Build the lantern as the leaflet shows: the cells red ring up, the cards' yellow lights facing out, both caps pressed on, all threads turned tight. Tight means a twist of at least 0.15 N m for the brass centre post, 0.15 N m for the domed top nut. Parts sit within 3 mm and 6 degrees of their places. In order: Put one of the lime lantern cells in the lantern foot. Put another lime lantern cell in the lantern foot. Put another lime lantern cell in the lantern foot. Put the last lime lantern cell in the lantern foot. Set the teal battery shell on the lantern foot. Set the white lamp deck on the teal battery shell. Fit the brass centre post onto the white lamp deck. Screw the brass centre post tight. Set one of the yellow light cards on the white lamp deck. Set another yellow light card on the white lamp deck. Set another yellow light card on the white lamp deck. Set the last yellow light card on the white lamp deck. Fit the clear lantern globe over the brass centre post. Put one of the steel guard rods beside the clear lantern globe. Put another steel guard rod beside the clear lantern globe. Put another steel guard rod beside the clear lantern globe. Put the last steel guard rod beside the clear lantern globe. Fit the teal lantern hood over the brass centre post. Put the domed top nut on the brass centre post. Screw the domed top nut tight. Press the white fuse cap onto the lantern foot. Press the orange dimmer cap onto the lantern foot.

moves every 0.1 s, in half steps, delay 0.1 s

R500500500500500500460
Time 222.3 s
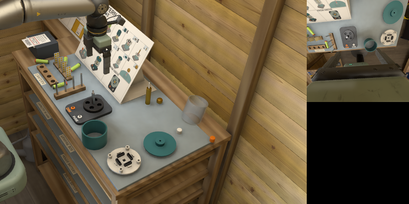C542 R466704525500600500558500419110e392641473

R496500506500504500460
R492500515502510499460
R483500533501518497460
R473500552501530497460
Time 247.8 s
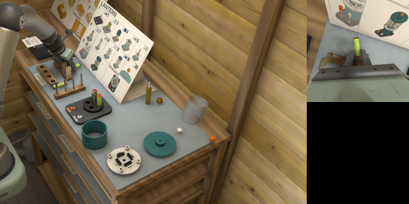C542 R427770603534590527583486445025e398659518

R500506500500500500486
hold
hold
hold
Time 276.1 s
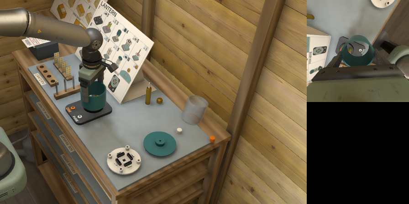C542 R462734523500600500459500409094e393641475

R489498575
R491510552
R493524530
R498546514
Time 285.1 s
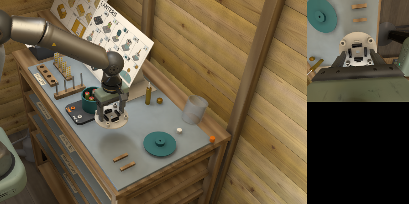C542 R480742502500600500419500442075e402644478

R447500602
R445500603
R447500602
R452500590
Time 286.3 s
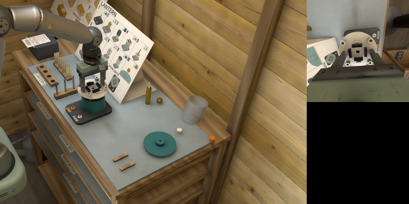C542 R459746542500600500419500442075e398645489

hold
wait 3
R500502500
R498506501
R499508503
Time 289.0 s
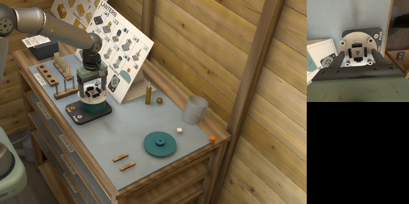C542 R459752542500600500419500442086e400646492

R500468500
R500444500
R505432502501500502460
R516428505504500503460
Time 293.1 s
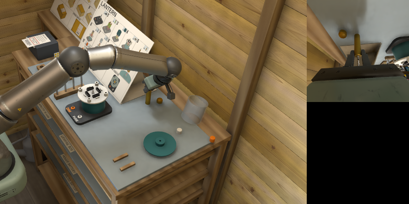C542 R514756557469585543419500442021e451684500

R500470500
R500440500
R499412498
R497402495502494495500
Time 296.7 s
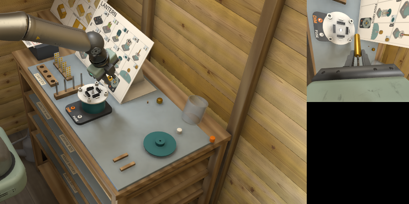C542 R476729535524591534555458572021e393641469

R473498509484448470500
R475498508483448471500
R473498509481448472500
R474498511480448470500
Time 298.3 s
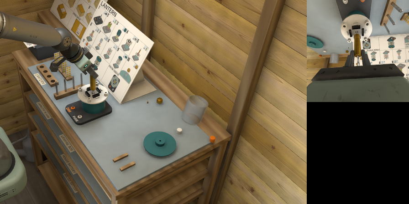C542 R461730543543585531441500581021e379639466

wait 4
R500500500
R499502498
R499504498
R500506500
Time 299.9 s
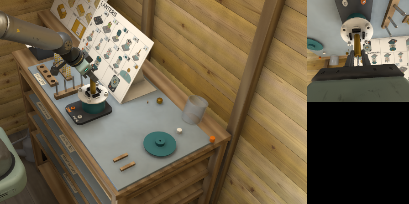C542 R461734543543585530441500581021e381640468

hold
hold
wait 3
R500500500500500500510
R500500500500500500507
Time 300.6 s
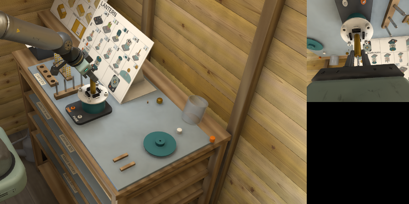C542 R461734543543585531441500581021e381640468

hold
hold
hold
R500500500499498503500
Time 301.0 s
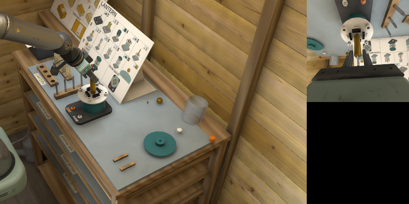C542 R461734543543585531441500581028e381640468

R498502501496496506500
R498502501489492513500
R497502499482488523500
R497504499479488524500
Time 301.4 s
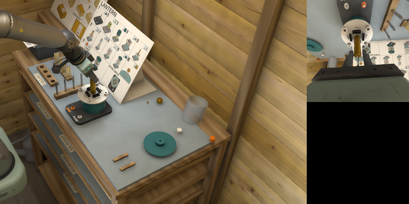C542 R460734543535590527438501578028e383640468

R497504499480490522500e548506511
R497502499483490520500e556508500
R500500496483490520500
R498500496480488522500e564512503
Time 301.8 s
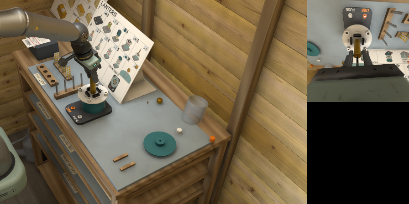C542 R460735542517597516431500573028e394641470

R495502498478486523500
R500504496481490519500
R499502498486494512500
Re522508500
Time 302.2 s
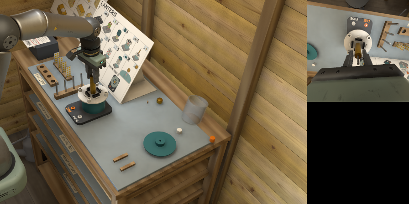C542 R459735542501600502425500567028e407644472

R499502498498498501486
hold
hold
hold
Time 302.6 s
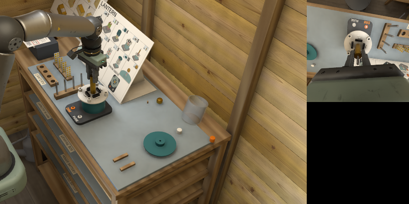C542 R459735541500600500425500566021e410645472

R500500500500504500500
R501500502500540500500
R501500502500586500490
R500500500500608500500
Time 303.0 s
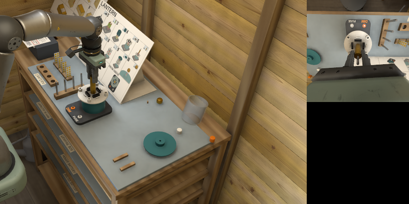C542 R459735541500600500441500581021e410645472

R500500500500612500500
R500500500500612500500
R500500500500614500500
R500500500500614500500
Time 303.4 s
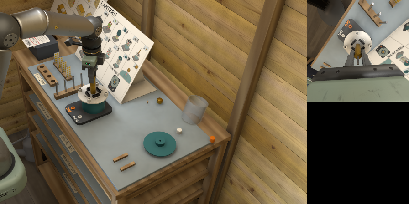C542 R459735542500600500523500597021e407644475

R500500500500614500500
R500500500500614500500
R500500500500614500500
R500500500500614500500
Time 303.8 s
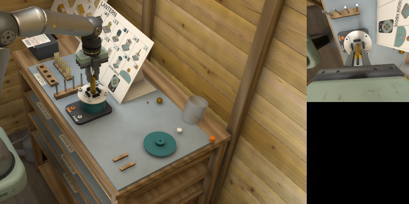C542 R459735542500600500590500544021e405644477

R499500498500612500500
R499500498500612500500
R499500498500614500500
R499500498500614500500
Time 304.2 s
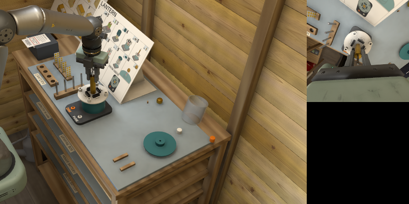C542 R459736542500600500591500459021e404644478

R497500499500614500500
R497500499500614500500
R497500499500614500500
R497500499500612500500
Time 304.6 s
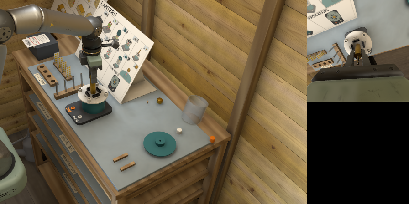C542 R459736542500600500527500404021e402644479

R497500499500612500500
R498500501500614500500
R498500501500614500500
R498500501500614500500
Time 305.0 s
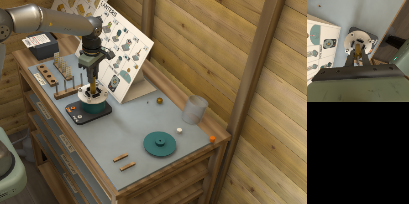C542 R459736541500600500443500418021e401644481

R498500501500612500500
R498500501500612500500
R498500501500610500500
R498500501500574500500
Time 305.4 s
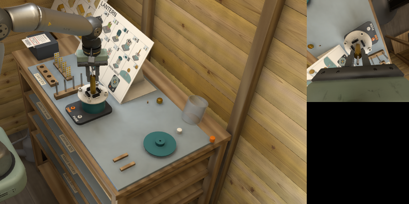C542 R459736541500600500400500491021e400644482

R498500501500528500500
R499500503500506500500
hold
R498500501500500500510
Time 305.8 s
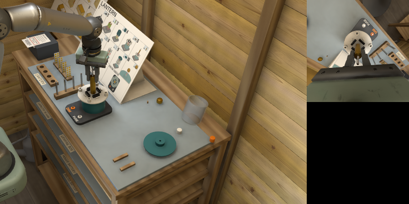C542 R459736541500600500401500514021e399644482

R498500501500498500507
hold
R500500500500500500500
R500500500500498500500
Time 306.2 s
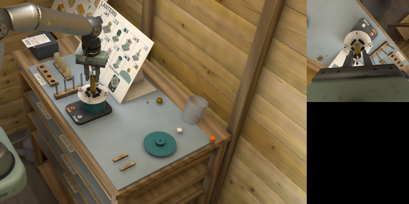C542 R459736542500600500401500513028e399644482

R500500500500464500500
R502500499500420500500
R502500499500398500500
R500500500500394500500
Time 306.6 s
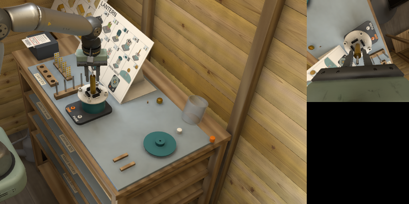C542 R459736541500600500404500473028e399644482

R500500500500394500500
R500500500500394500500
R500500500500394500500e512502492
R500500500500394500500
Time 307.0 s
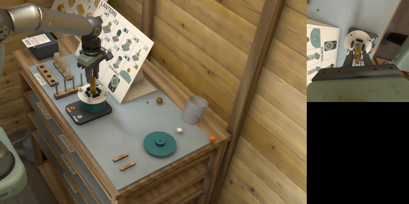C542 R459736542500600500454500411028e400644481

R502500499500394500500
R500500500500394500500
R500500500500394500500
R500500500500394500500
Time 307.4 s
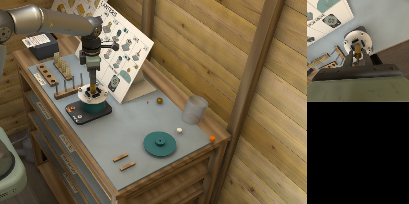C542 R459736541500600500534500406028e402644479

R498500501500394500500
R500500500500394500500
R500500500499394498500
R500500500499394498500
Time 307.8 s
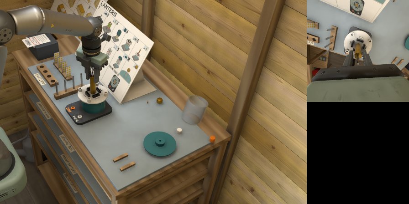C542 R459736542500600500592500460028e403644478

R500500500500394500500
R500500500498394501500
R500500500500394500500
R500500500500394500500
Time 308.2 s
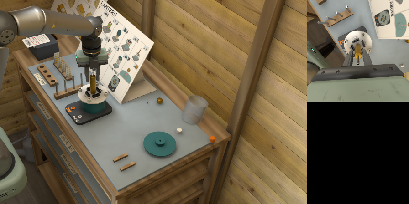C542 R459736542500600500592500540028e404644477

R502500499500394500500
R500500500500394500500
R500500500500394500500e512502489
R500500500500394500500
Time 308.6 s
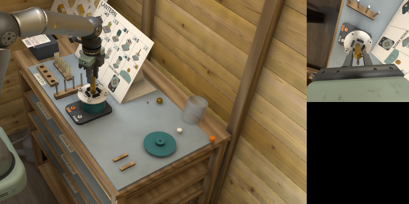C542 R459736542500600500533500594028e406644476

R502500499500394500500
R500500500500396500486
R500500500500430500500
R500500500500474500500
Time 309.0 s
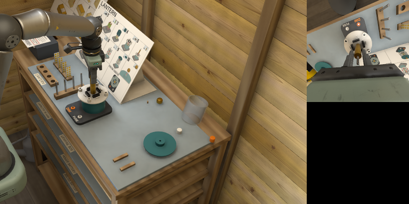C542 R459736541500600500457500590021e409645474

hold
R500500500500504500500
R500500500500540500500
R500500500500586500490
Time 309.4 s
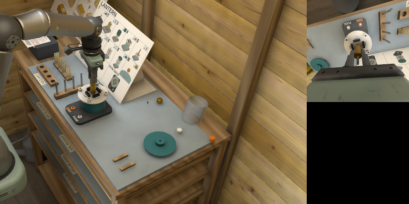C542 R459736541500600500458500591021e409645473

R500500500500608500500
R500500500500612500500
R500500500500614500500
R500500500500614500500
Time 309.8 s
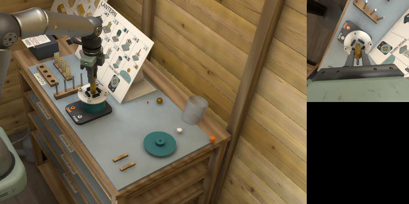C542 R459736542500600500537500593021e407644475

R500500500500614500500
R500500500500612500500
R500500500500612500500
R500500500500614500500
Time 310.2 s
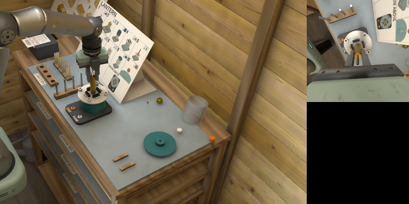C542 R459736542500600500595500531021e405644477

R499500498500614500500
R499500498500614500500
R499500498500614500500
R499500498500612500500
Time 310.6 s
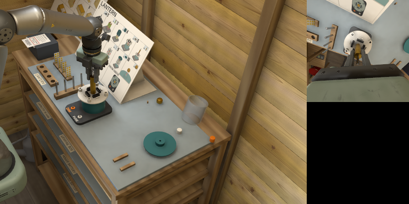C542 R459736542500600500584500446021e403644478

R497500499500612500500
R497500499500614500500
R497500499500614500500
R497500499500614500500
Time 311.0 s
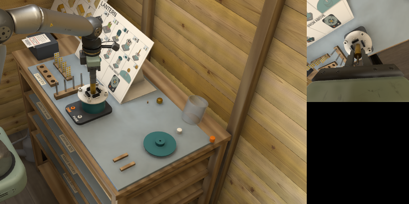C542 R459736542500600500513500401021e402644480

R498500501500614500500
R498500501500612500500
R498500501500612500500
R498500501500614500500
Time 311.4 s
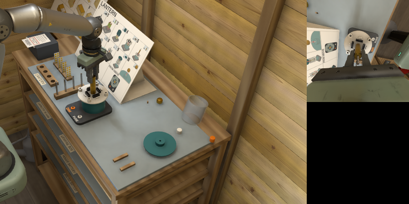C542 R459736541500600500432500426021e400644481

R498500501500614500500
R498500501500614500500
R498500501500614500500
R498500501500610500500
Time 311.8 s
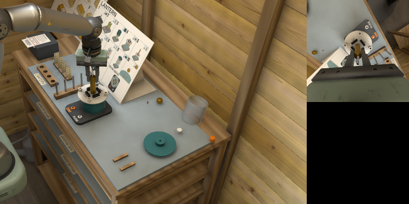C542 R459736541500600500400500505021e399644482

R498500501500574500500
R498500501500528500500
hold
hold
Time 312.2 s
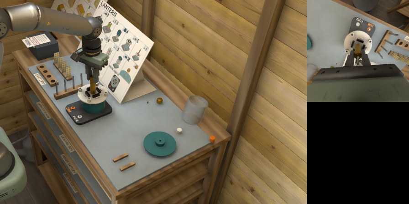C542 R459736541500600500412500548021e398644483

R498500501500500500510
R498500501500500500507
hold
R502500499500498500500
R502500499500480500500
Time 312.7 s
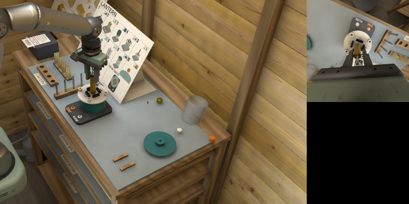C542 R459736542500600500412500548028e398644483

R500500500500436500500
R500500500500400500500e511500490
R500500500500390500500
R502500499500388500500
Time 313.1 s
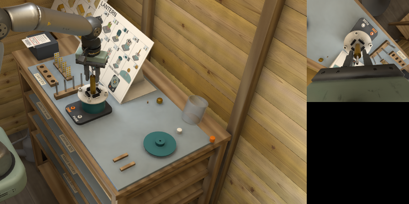C542 R459736542500600500400500506028e400644482

R500500500500386500500
R500500500500386500500
R500500500500388500500
R500500500500388500500
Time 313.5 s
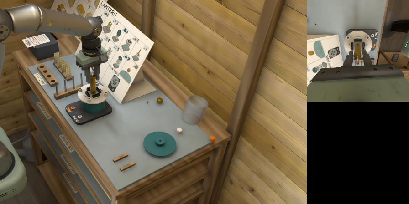C542 R459736541500600500431500427028e401644481

R500500500498386501500
R500502500498386501500
R500502500500388500500
R500500500500388500500
